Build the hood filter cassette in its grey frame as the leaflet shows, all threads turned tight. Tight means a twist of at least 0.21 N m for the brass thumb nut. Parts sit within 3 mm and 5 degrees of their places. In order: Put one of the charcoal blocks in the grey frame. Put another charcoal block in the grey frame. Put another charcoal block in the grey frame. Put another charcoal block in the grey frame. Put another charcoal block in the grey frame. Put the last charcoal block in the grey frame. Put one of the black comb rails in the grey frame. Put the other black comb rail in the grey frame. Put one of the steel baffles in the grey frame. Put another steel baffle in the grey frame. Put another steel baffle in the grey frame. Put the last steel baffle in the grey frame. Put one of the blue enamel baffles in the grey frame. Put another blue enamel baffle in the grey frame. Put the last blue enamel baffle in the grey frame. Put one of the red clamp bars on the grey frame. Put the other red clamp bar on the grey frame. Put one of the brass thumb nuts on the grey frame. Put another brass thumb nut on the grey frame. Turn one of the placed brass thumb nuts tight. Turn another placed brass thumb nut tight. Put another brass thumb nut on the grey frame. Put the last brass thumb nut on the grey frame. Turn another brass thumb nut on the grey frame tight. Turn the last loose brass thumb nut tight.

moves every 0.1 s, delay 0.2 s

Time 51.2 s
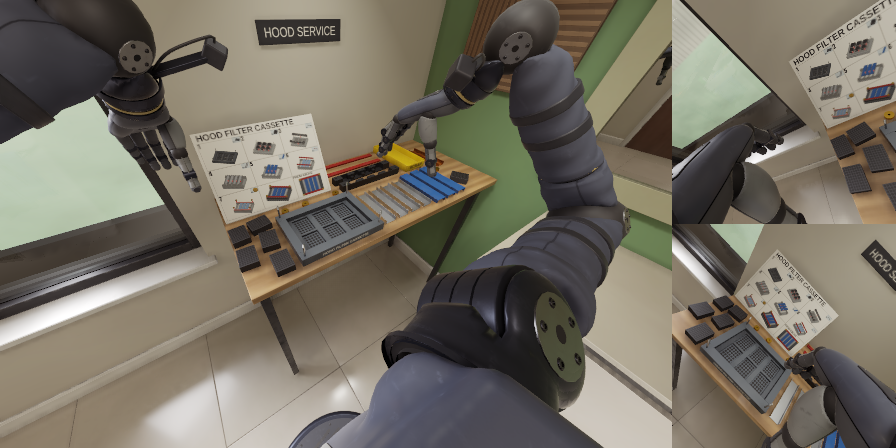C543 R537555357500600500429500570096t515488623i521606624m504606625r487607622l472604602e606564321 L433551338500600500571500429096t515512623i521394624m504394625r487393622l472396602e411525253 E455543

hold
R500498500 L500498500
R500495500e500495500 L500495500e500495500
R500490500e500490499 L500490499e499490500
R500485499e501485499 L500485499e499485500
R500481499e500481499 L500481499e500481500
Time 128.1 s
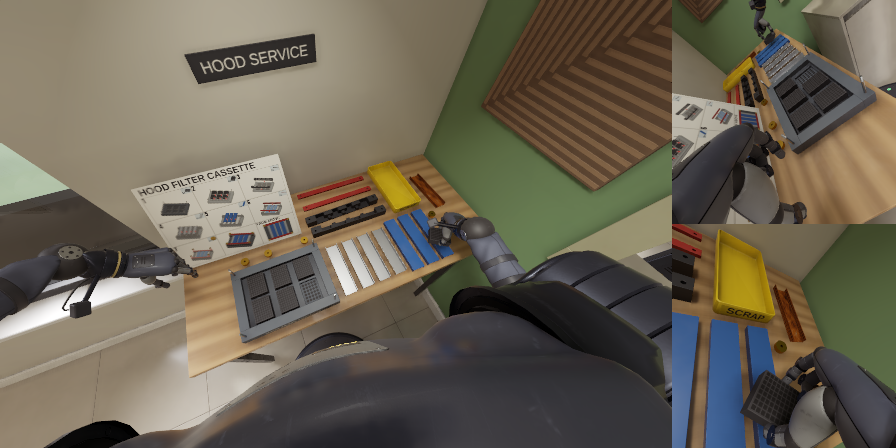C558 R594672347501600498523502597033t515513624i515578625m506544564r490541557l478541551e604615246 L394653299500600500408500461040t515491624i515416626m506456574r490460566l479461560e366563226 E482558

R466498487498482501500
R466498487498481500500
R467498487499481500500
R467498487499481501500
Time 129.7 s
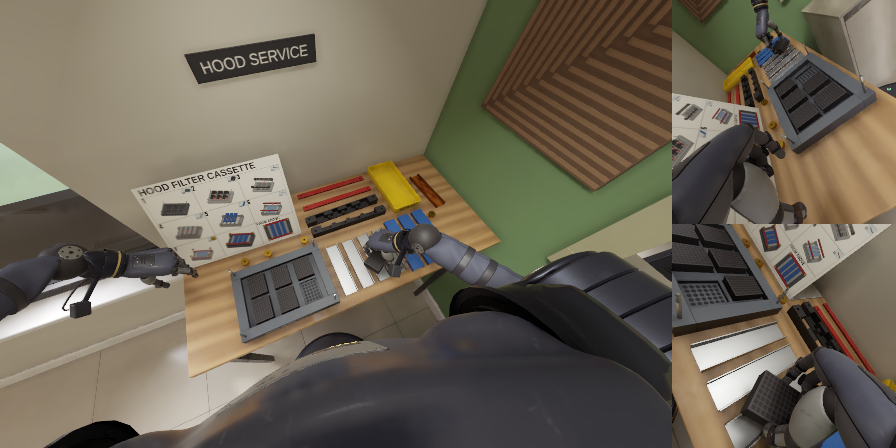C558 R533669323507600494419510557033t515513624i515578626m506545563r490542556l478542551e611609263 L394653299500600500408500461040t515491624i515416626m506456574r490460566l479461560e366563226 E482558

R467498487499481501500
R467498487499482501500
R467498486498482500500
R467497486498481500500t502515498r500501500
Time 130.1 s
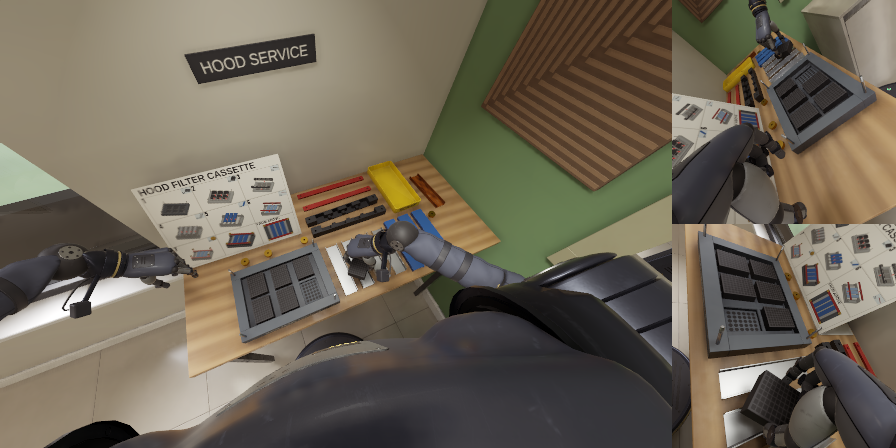C558 R520668317509599493407511535033t515513624i515578626m506545563r490542556l478542551e604614272 L394653299500600500408500461040t515491624i515416626m506456574r490460566l479461560e366563226 E482558

R466497486498481501500
R466498487498482501500
R466498487499482500500
R467498486499481500500
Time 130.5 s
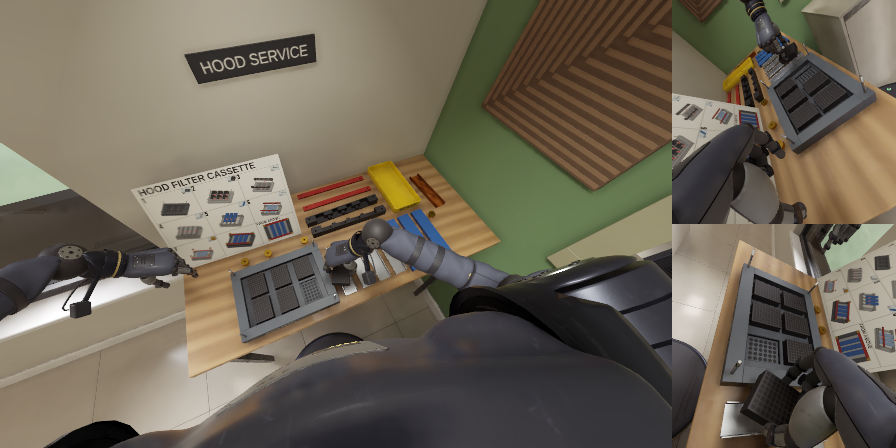C558 R503667310511599494401511503033t515513624i515578626m506545563r490543556l478542551e593618280 L394653299500600500408500461040t515491624i515416626m506456574r490460566l479461560e366563226 E482558

R468498487498482500500
R471499489498484500500e468506511
R476501490499487501500
R484505493499492501500
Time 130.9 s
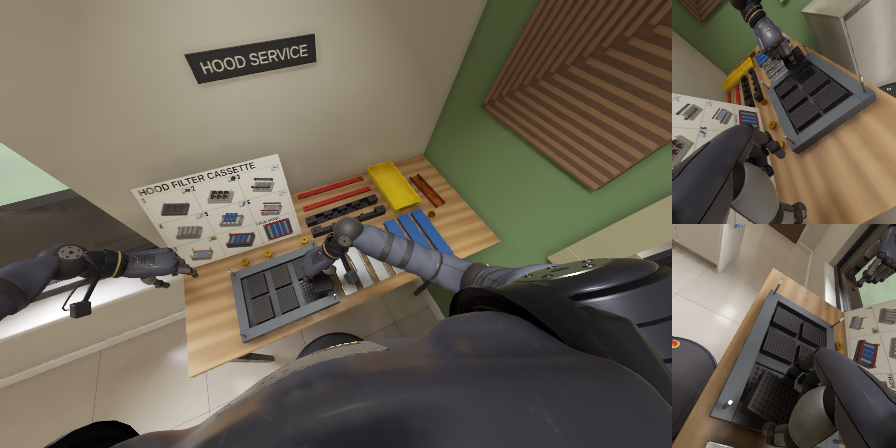C558 R489667304513599495404511475033t516513624i515578626m506545563r490543556l478542551e579622288 L394653299500600500408500461040t515491624i515416626m506456574r490460566l479461560e366563226 E482558

R492507497500496500500
R498506498500498500500
R500504499
R500503500
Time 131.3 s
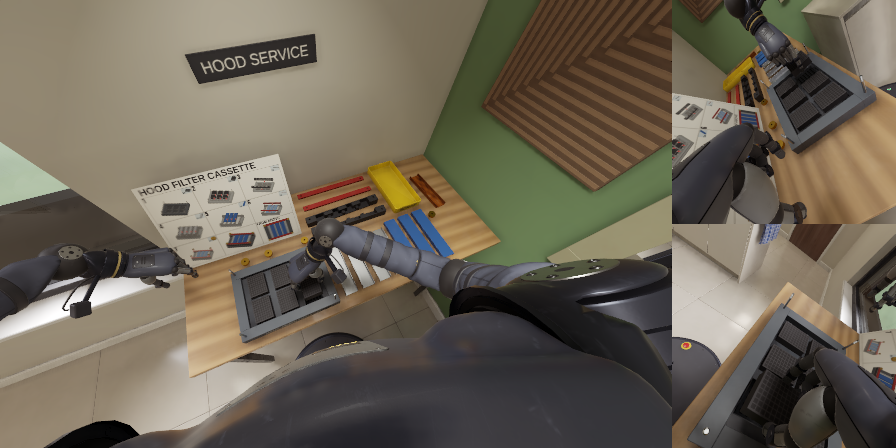C558 R482668302513599496408510462033t516513624i515578626m506545563r490543556l478542551e571623290 L394653299500600500408500461040t515491624i515416626m506456574r490460566l479461560e367563226 E482558

hold
hold
hold
R500505500
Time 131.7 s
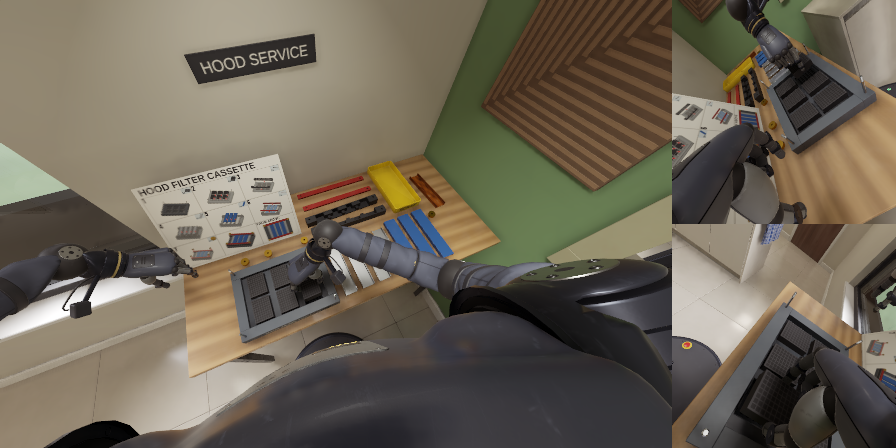C558 R481670301513599496409510461033t516513624i515578626m506545563r490543556l478542551e570623290 L394653299500600500408500461040t515491624i515416626m506456574r490460566l479461560e366563226 E482558

R500511500
R500513500
R500513500
R500511500
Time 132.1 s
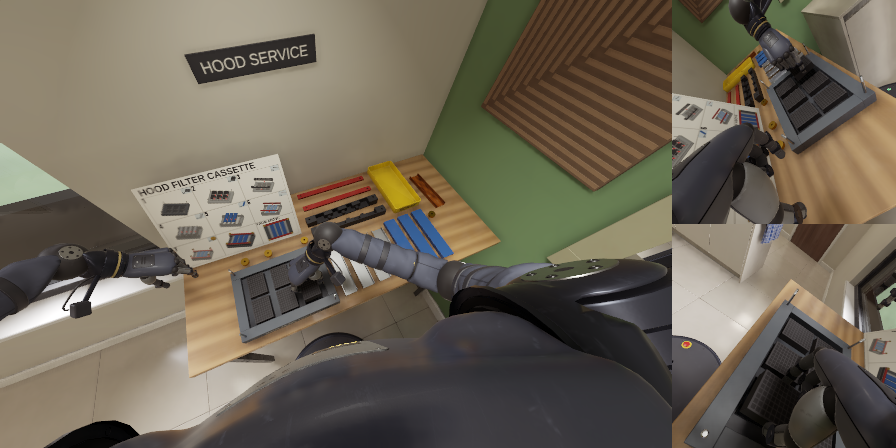C558 R481673301513599496408510461033t516513624i515578626m506545563r490543556l478542551e570624290 L394653299500600500408500461040t515491624i515416626m506456574r490460566l479461560e366563226 E482558

R500508500
R499504500
R498502501500500501500t500515498
R499502501501500503500
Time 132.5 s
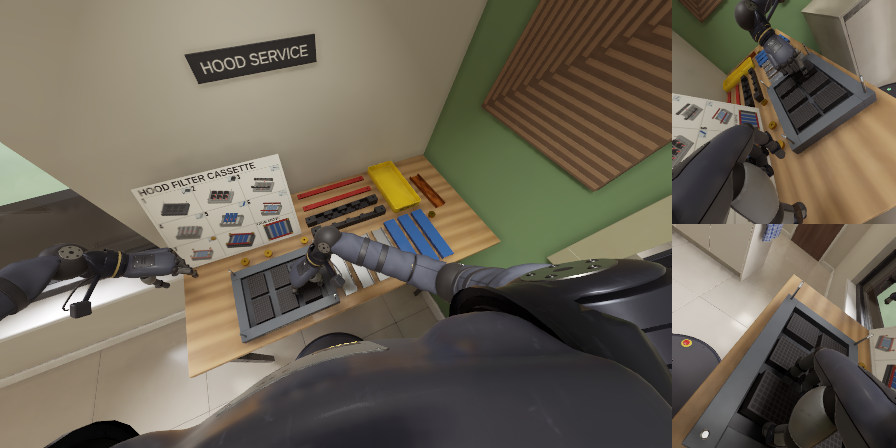C558 R481678301513599496408510461033t516513624i515578626m506545563r490543556l478542551e569624289 L394653299500600500408500461040t515491624i515416626m506456574r490460566l479461560e366563226 E482558

R501502500502500505500
R503502499502499507500
R504503499502499507500
R503503499501500505500
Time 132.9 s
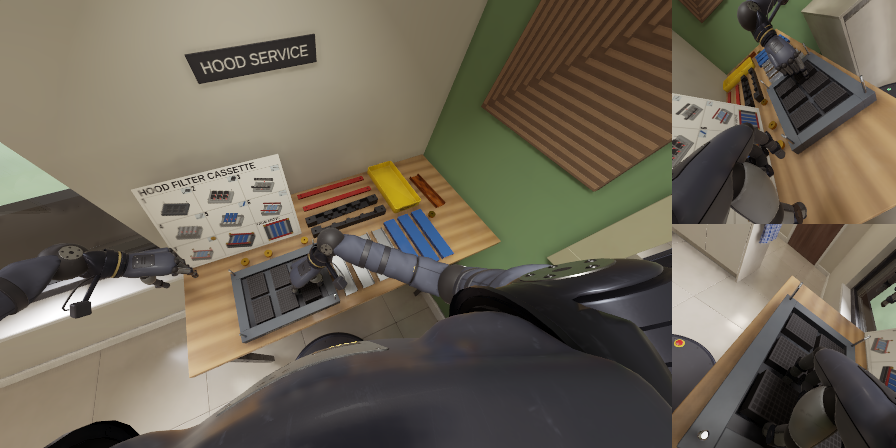C558 R480679301508600498408506461033t515513624i515578626m506545563r490543556l478542551e571624287 L394653299500600500408500461040t515491624i515416626m506456574r490460566l479461560e366563226 E482558

R502504499501500504500
hold
hold
hold
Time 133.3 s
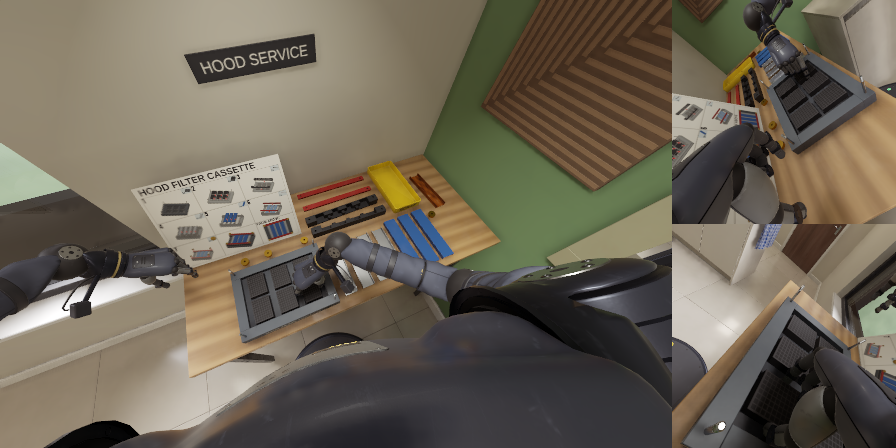C558 R481680301500600500408500460033t515513624i515578626m506545563r490543556l478542551e575624285 L394653299500600500408500461040t515491624i515416626m506456574r490460566l479461560e366563226 E482558

Rt500511499i501488498
Rt500504500i500496500
Rt500499500i500501500
Rt500498500i500502500
Rt500497500i500503500
Rt500496500i500504500
hold
R500498500t500497500
R501494500t500497500
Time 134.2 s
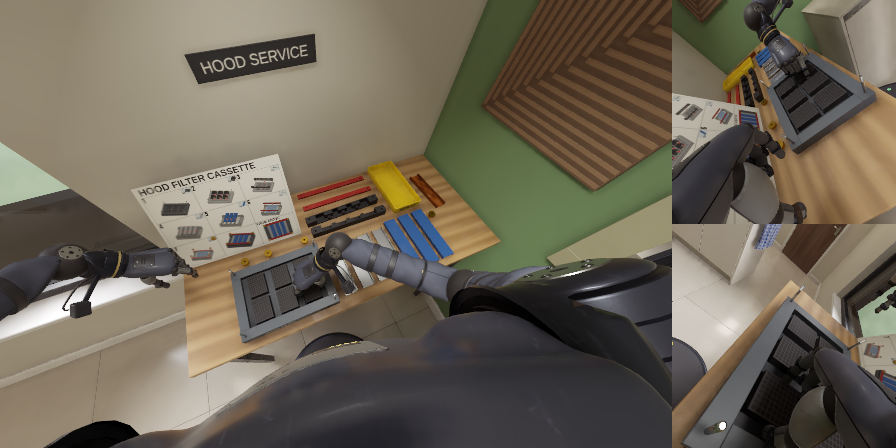C558 R481680301500600500408500460038t515510624i515582626m506545563r490543556l478542551e575624285 L394653299500600500408500461040t515491624i515416626m506456574r490460566l479461560e366563226 E482558

R502490502t500497500
R504486506
R507485513t500506500i500495500m500499511r500497510l501497508
R512489524t500511500
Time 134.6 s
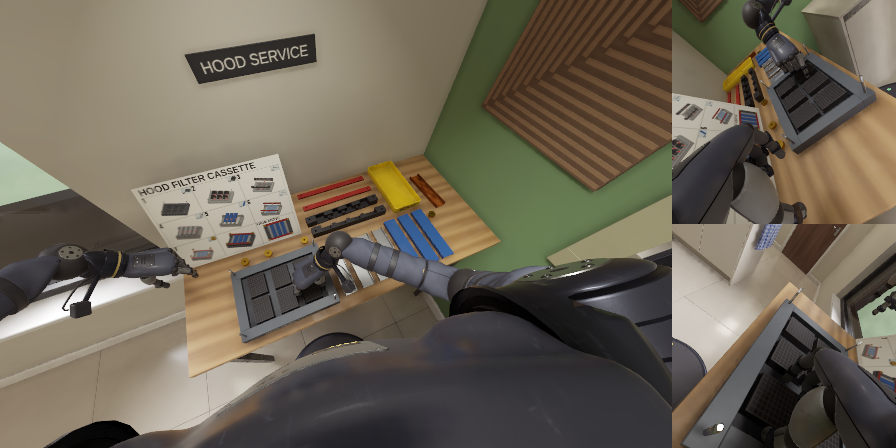C558 R481678301500600500408500460041t515509624i515584626m506545563r490543556l478542551e576624285 L394653299500600500408500461040t515491624i515416626m506456574r490460566l479461560e366563226 E482558

R518494534
R522498543t500503500i500495500
R524500547t500498500i500499500l500500501
R525500549500501500500t500503499i500495499r500500499l501500500
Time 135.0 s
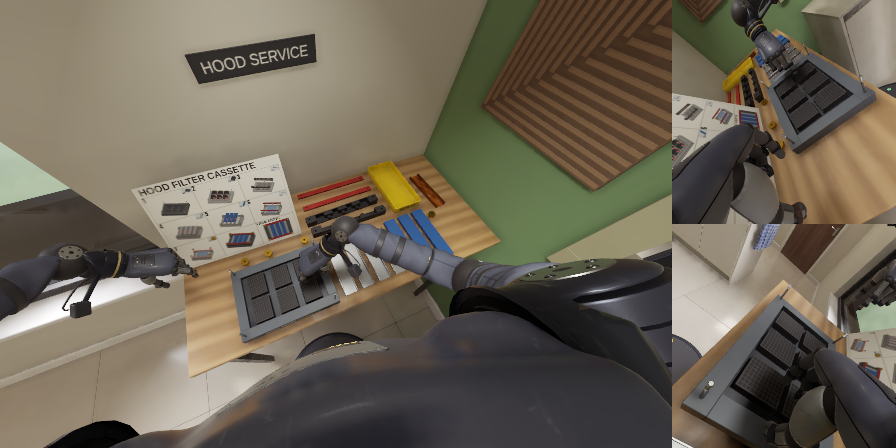C558 R486673311500600500408500460030t515516625i515579626m506544573r490540566l479539559e578621291 L394653299500600500408500461040t515491624i515416626m506456574r490460566l479461560e366563226 E482558

R525500549t500501500i500499500r501500500l500500501
R525500548t500503500i500496500l501500500
R524500548t500501500i500501500l500500501
R524500548500501500500r499500500l500500499
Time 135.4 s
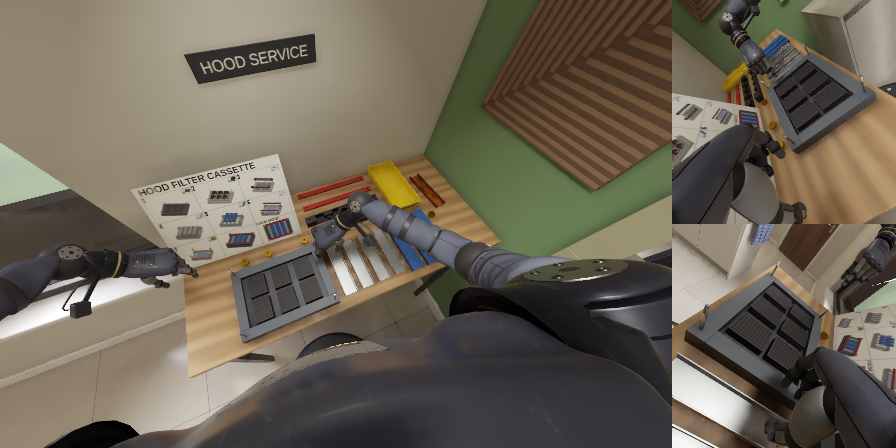C558 R497673333500600499408499461026t515518624i515575625m506544574r490540566l479539559e580616298 L394653299500600500408500461040t515491624i515416626m506456574r490460566l479461560e366563226 E482558

R524501548i500501500r499500500l499500500
R523501546l500500499
R520500539t500499500l501500500
R514500528501501499500l501500500
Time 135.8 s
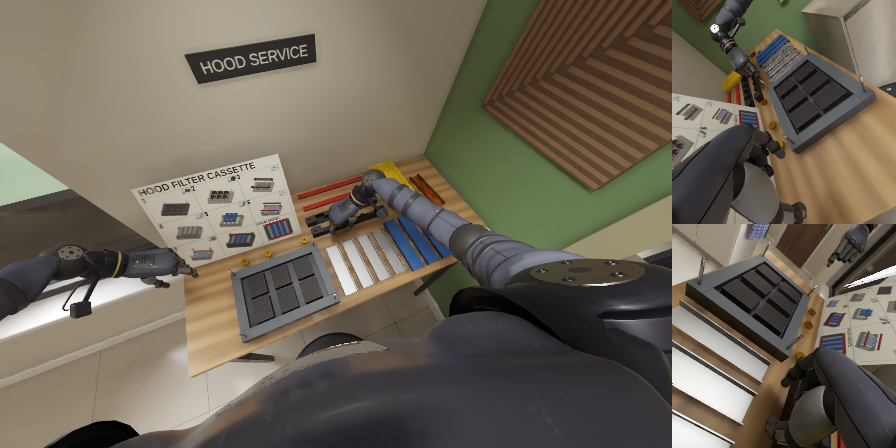C558 R508673354499600499408499462026t515519624i515576625m506544574r490540566l479539559e577611307 L394653299500600500408500461040t515491624i515416626m506456574r490460566l479461560e366563226 E482558

R509500516
R504499506
R501499501
hold
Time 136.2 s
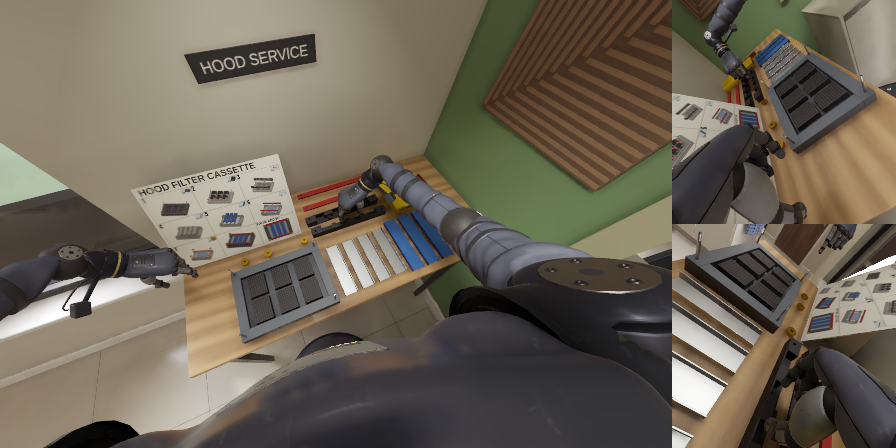C558 R514673367500600499407500463026t515518624i515575625m506544574r490540566l479539559e572606313 L394653299500600500408500461040t515491624i515416626m506456574r490460566l479461560e366563226 E482558

hold
R500504500
R500508500
R500513499
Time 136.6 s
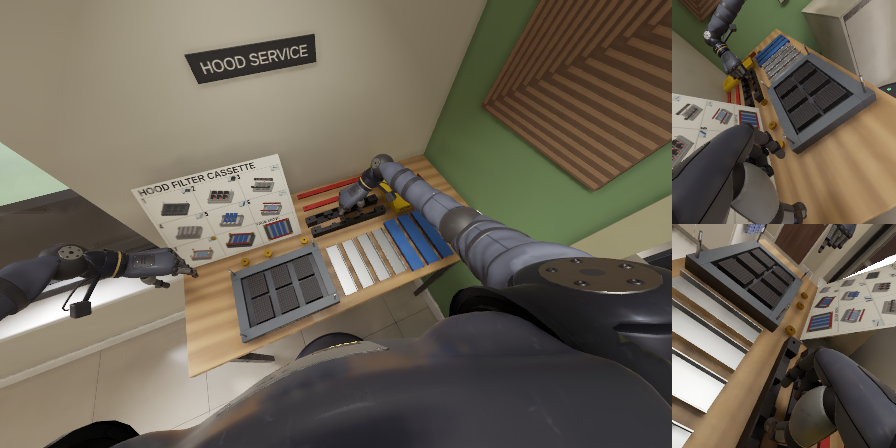C558 R514673368500600500407500463026t515518624i515575625m506544574r490540566l479539559e572606314 L394653299500600500408500461040t515491624i515416626m506456574r490460566l479461560e366563226 E482558

R500516499
R500513500
R500508500t500504500i500496500
Ri500495500
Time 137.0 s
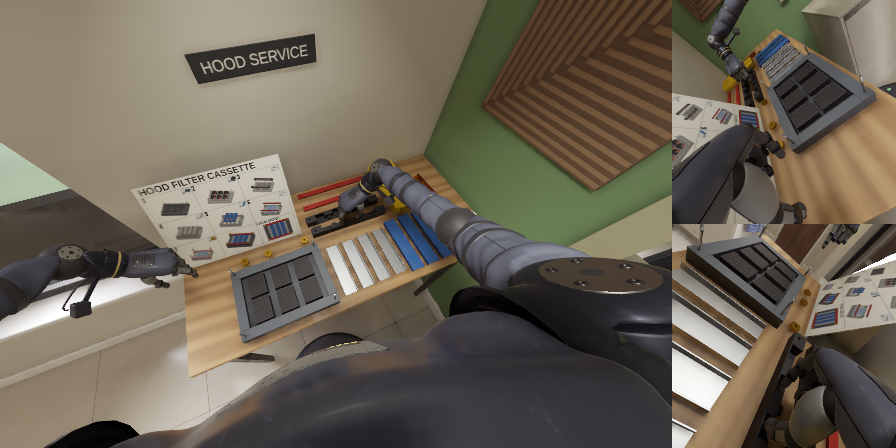C558 R514678367500600500407500463026t515518624i515575625m506544574r490540566l479539559e569607314 L394653299500600500408500461040t515491624i515416626m506456574r490460566l479461560e366563226 E482558

R500501500t500504500i500495500
Rt500499500i500495500
Rt500502500i500497500
Rt500507499i501493499m500500498r500501498l500500499
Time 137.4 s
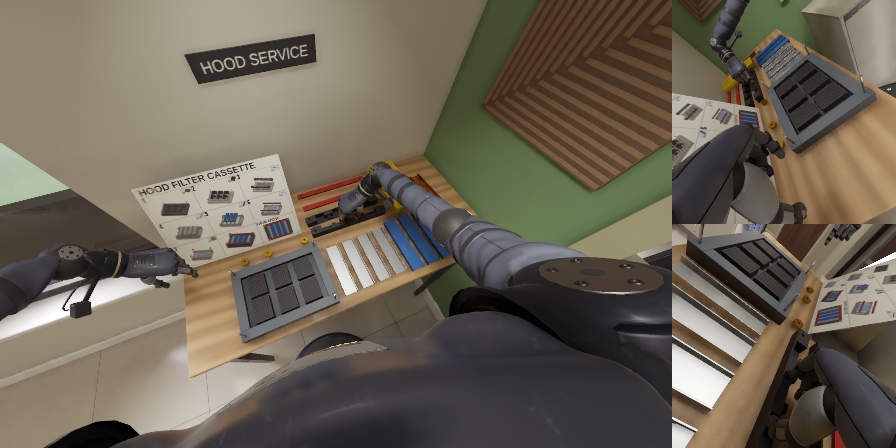C558 R514681367500600500407500463022t515521624i515571626m506544574r490540566l479539559e568607314 L394653299500600500408500461040t515491624i515416626m506456574r490460566l479461560e366563226 E482558

Rt501512498i501490498m500500497r500500497l500500497
Rt501512498m500500497l501500497
Rt500513498i501488497m500500497r500500497
R500499500m500500497r500500497l501501497
R500491500t501512498m500500497
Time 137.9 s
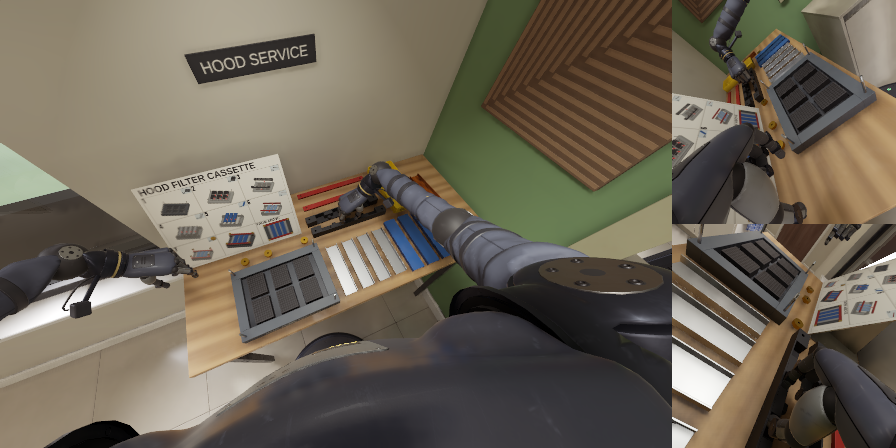C558 R514681367500600500407500463020t515522624i515570626m506544571r490540563l479539557e568607314 L394653299500600500408500461040t515491624i515416626m506456574r490460566l479461560e366563226 E482558

R500480500m500500497r500500497l500500498
R499467498m500500497r500501497l500500498
R498458494
R494460487m500500497r500501498l500501498
